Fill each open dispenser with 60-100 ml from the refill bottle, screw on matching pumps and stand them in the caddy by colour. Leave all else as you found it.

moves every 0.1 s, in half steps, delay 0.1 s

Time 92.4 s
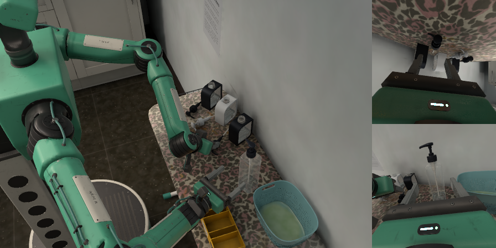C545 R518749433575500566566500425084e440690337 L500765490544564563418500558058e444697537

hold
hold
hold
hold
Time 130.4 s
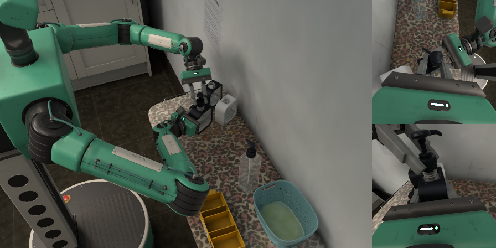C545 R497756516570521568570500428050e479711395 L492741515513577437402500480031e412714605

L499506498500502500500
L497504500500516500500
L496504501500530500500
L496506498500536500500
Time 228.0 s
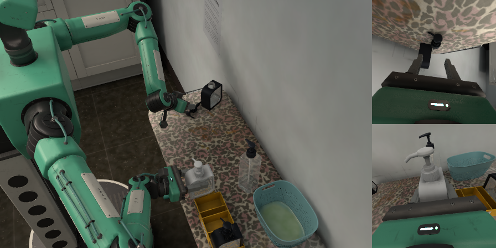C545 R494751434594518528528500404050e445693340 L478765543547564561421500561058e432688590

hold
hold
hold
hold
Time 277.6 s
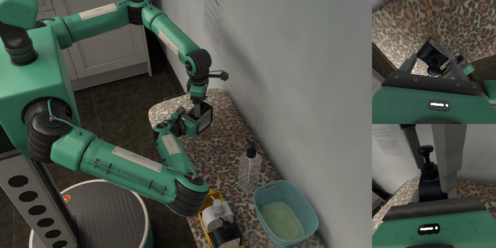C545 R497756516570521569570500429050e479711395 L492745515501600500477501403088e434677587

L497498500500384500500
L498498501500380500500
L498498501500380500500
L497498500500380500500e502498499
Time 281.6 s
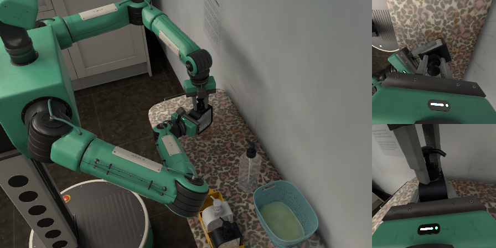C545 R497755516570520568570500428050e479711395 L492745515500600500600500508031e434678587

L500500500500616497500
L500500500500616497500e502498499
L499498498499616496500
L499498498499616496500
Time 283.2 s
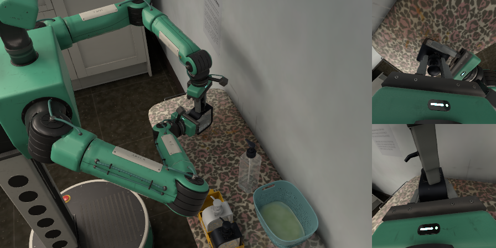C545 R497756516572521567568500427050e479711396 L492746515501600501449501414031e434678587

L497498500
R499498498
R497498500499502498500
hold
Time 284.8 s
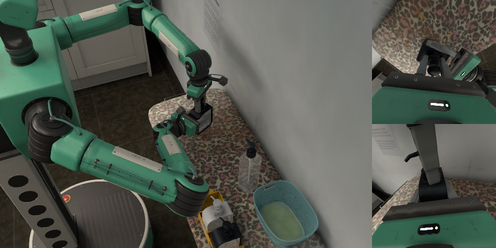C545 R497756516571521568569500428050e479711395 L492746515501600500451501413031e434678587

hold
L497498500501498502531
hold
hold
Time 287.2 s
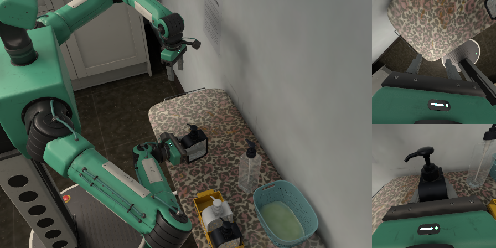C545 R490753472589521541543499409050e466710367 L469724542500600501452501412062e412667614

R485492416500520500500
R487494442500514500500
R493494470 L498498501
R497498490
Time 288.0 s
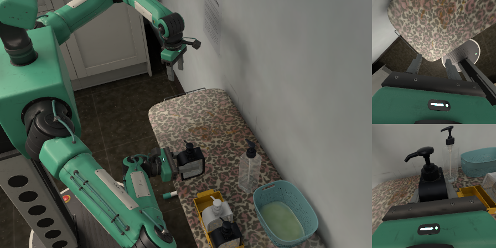C545 R487751453594520527528500404050e457707355 L469724542500600501452501412062e412667614

hold
hold
R497498502
hold
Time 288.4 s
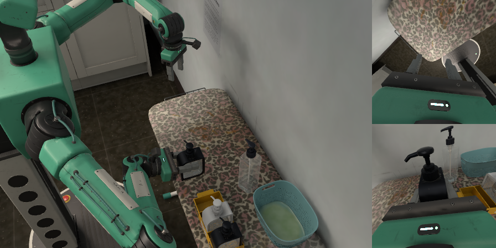C545 R487751453594520528528500404050e457707355 L469724542500600501452501412062e412667614

R497498502
hold
hold
hold
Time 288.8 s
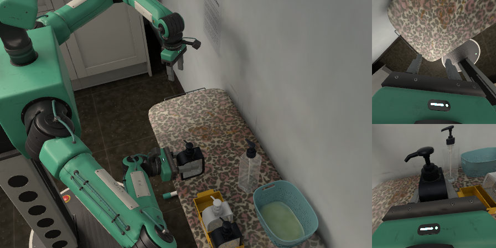C545 R487751454594520528528500404050e457707355 L469724542500600501452501412062e412667614

hold
hold
hold
hold
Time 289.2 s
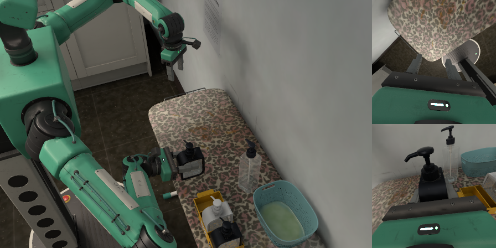C545 R487751454594520528528500404050e457707355 L469724542500600501452501412062e412667614

hold
hold
hold
hold
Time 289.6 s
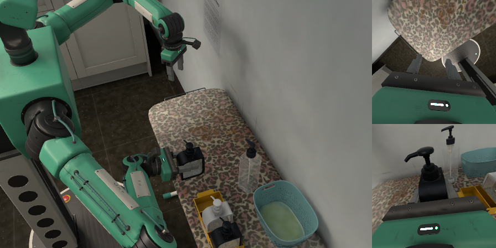C545 R487751454594520528528500404050e457707355 L469724542500600501452501412062e412667614

hold
hold
hold
hold
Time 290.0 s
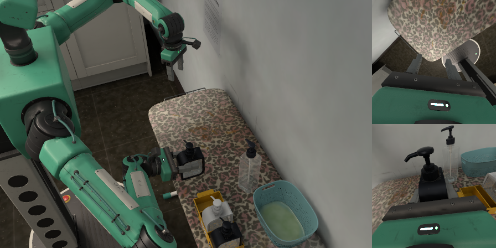C545 R487751454594520528528500404050e457707355 L469724542500600501452501412062e412667614

hold
hold
hold
hold
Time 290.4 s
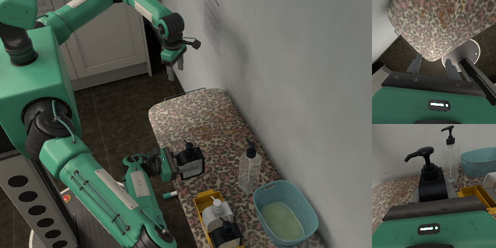C545 R487751454594520528528500404050e457707355 L469724542500600501452501412062e412667614

hold
hold
hold
hold
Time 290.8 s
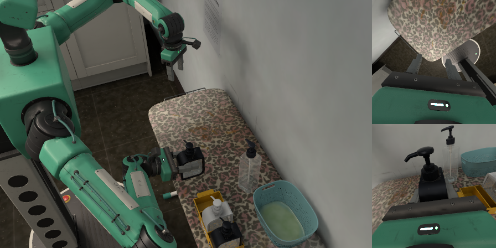C545 R487751454594520528528500404050e457707355 L469724542500600501452501412062e412667614

hold
hold
hold
hold
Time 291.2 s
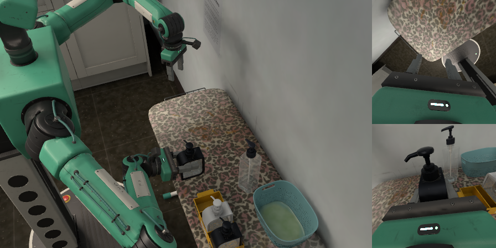C545 R487751454594520528528500404050e457707355 L469724542500600501452501412062e412667614

hold
hold
hold
hold
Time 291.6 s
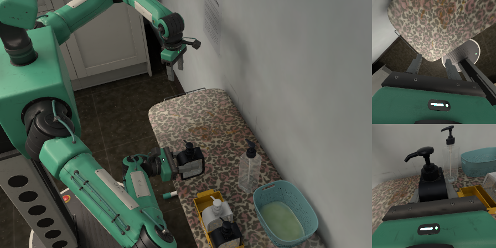C545 R487751454594520528528500404050e457707355 L469724542500600501452501412062e412667614

hold
hold
hold
hold
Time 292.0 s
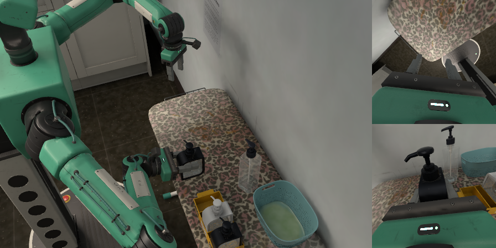C545 R487751454594520528528500404050e457707355 L469724542500600501452501412062e412667614

hold
hold
hold
hold
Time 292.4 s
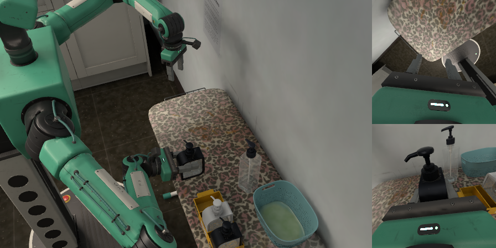C545 R487751454594520528528500404050e457707355 L469724542500600501452501412062e412667614

hold
hold
hold
hold
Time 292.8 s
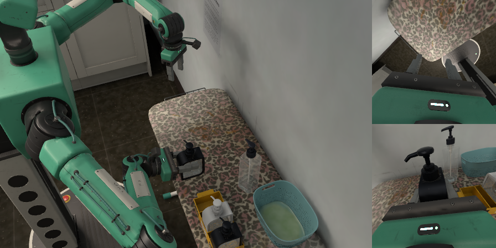C545 R487751454594520528528500404050e457707355 L469724542500600501452501412062e412667614

hold
hold
hold
hold
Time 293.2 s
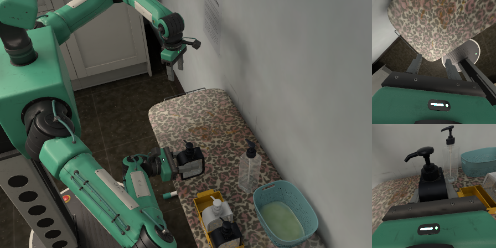C545 R487751454594520528528500404050e457707355 L469724542500600501452501412062e412667614

hold
hold
hold
hold
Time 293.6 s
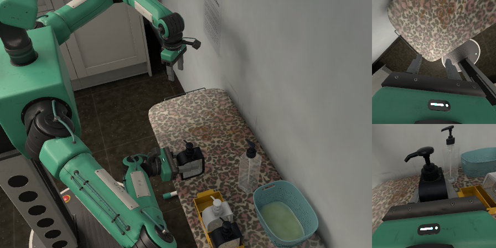C545 R487751454594520528528500404050e457707355 L469724542500600501452501412062e412667614

hold
hold
hold
hold
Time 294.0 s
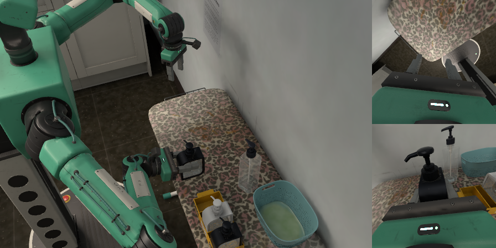C545 R487751454594520528528500404050e457707355 L469724542500600501452501412062e412667614

hold
hold
hold
R505498486497500500500
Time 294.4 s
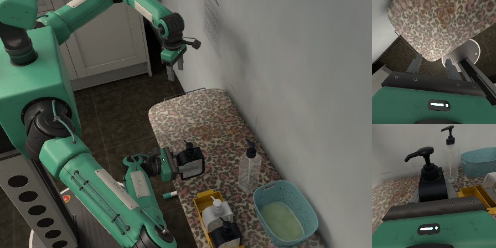C545 R487751454594520528528500404050e457707355 L469724542500600501452501412062e412667614

R513500470493500498500
R526502445490500497500
R535504424488500497500
R541504412486500495500
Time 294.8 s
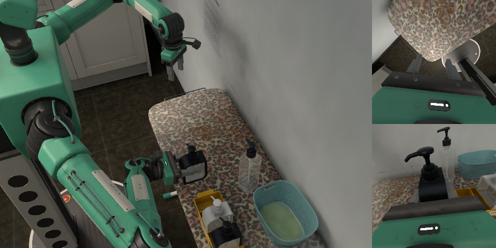C545 R491752445594521526528494404050e450700346 L469724542500600501452501412062e412667614

R541504414486500495500
R531502434488500497500
R519502458
R508506481496500498500
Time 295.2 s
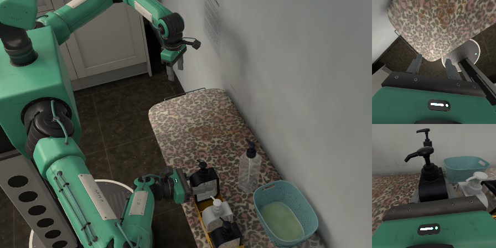C545 R498753430595520525528486405050e442693338 L469724541500600501452501412062e412667614

R502512496
R498514501e514504509
R497512502
R496504505
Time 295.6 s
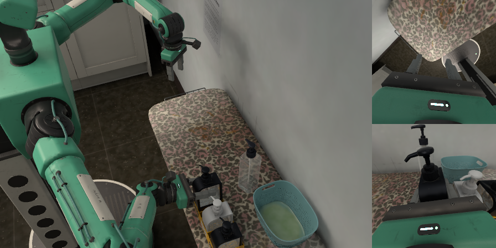C545 R500756428595520525528484405050e442692338 L469724542500600501452501412062e412667614

R495502506501500502500
R497504502508500504500
R496510495514500505500
R497512490519500506500
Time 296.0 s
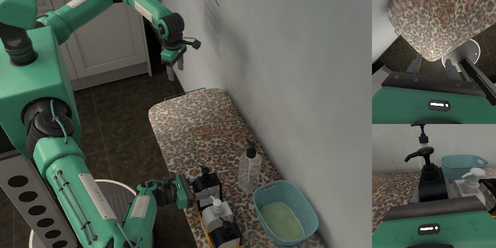C545 R500756428595521525528486405050e442693339 L469724541500600501452501412062e412667614

R499516488520500507500
R498510491515500504500
hold
hold
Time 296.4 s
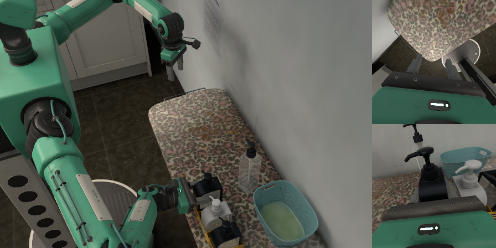C545 R500759426594521528529500404050e440692337 L469724542500600501452501412062e412667614

hold
hold
R498496501
hold
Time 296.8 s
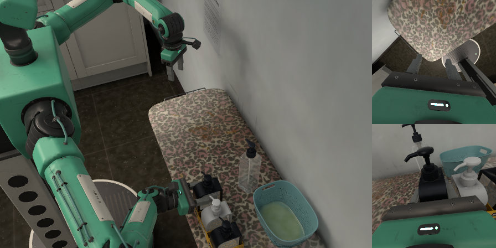C545 R500759426594521528529500404050e440692337 L469724541500600501452501412062e412667614

R500496500
hold
R498496501
hold
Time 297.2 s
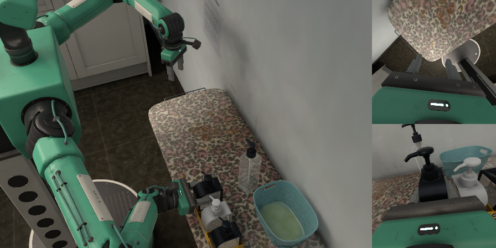C545 R500759426594521528529500404050e440692337 L469724541500600501452501412062e412667614

hold
hold
hold
hold
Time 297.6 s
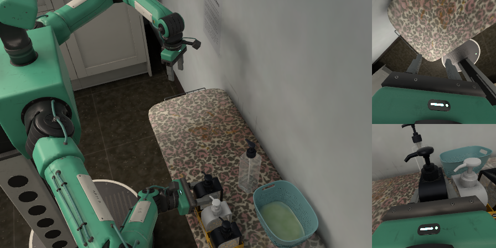C545 R500759426594521528529500404050e440692337 L469724541500600501452501412062e412667614

hold
hold
hold
hold
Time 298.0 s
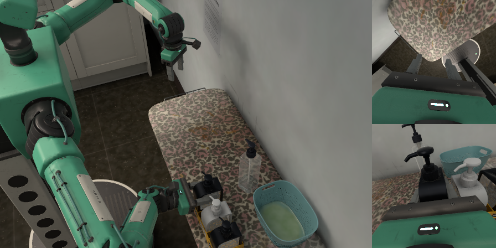C545 R500759426594521528529500404050e440692337 L469724541500600501452501412062e412667614

hold
hold
R496510501 L497498502500500500540
R494522499 L497498502500500500540
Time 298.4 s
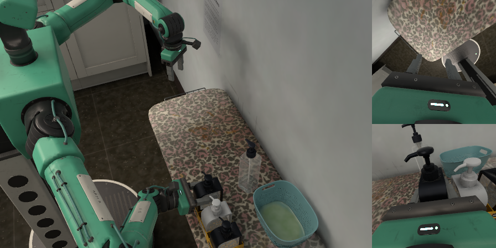C545 R500759426594521528529500404050e440692337 L469724541500600501452501412062e412667614

R496528501 L498498501500500500540
R497528500498502501500 L497498500500500500520
R498522501
R497514500500502500511
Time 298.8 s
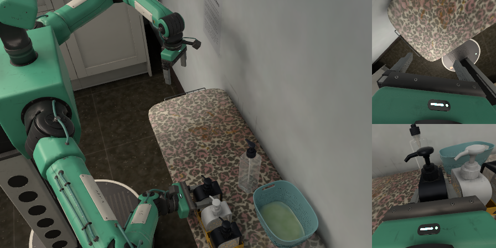C545 R500765426594521528529500404050e443696340 L469724541500600501452501412110e412667614

hold
hold
hold
R496498501
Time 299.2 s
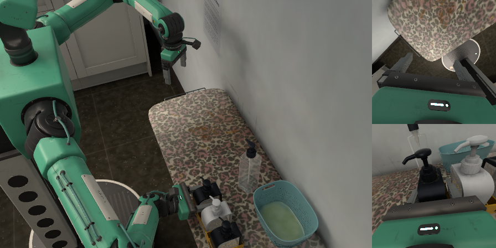C545 R500767426594521527528500404061e443696340 L469724541500600501452501412110e412667614

R485494496
R467492492
R438486484
R418480481
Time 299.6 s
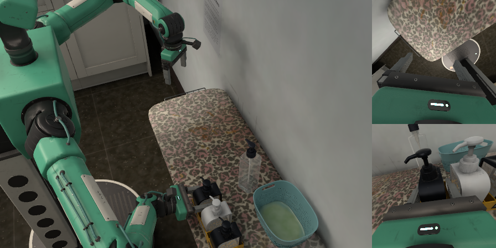C545 R495766425594521527528500404061e440695338 L469724541500600501452501412110e412667614

R414474499
R424470529e510510507
R450468567 L500500503
R474466592500500500540
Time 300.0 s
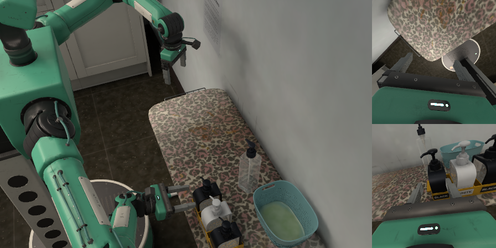C545 R480761425594521527528500404061e438695337 L469724541500600501452501412110e412667614

R490466603500500500540
R497466602500500500537
R504466599e575550586
R508468594500498497500
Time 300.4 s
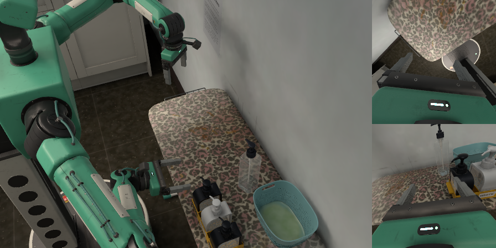C545 R477754448594522527528500404110e455710354 L469724542500600501452501412110e412667614

R510476573
R506486545
R501490522500500500500
hold
